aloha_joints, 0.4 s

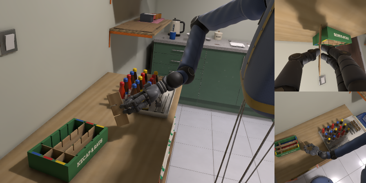R joints 61 52 -119 128 34 -43 -27, 625 -75 150, 73 48 -49, -48 87 13, 0, tips 0 -10 176, 15 9 178, -15 10 177. Torso joints 922. Base. Camera 288 879 663, 26 -88 -39, -95 -31 7
[1.065, 0.915, -2.070, 2.242, 0.592, -0.751, -0.476, 0.00, 0.000, -0.010, 0.176, 0.015, 0.009, 0.178, -0.015, 0.010, 0.177, 0.922, 0.000, 0.000, 0.000]

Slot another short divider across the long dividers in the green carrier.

[1.272, 0.836, -2.013, 2.269, -0.039, -0.948, 0.188, 0.00, 0.000, 0.016, 0.161, 0.015, -0.011, 0.167, -0.015, -0.010, 0.167, 0.922, 0.000, 0.000, 0.000]
